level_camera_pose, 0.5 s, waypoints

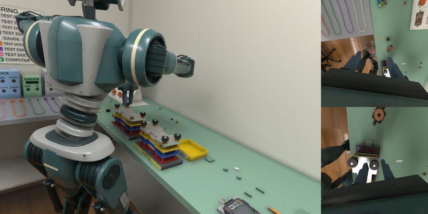R -146 322 1079, 0 100 0, 56 0 83, 37. L -381 141 1198, 0 100 1, 96 0 28, 72. Base. Camera 1269, 3 29 96, 99 -11 0
R463581520500600500556500583037 L405535549500600501596500528072 B500500500

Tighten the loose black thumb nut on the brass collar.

R463581520500600500456500590037
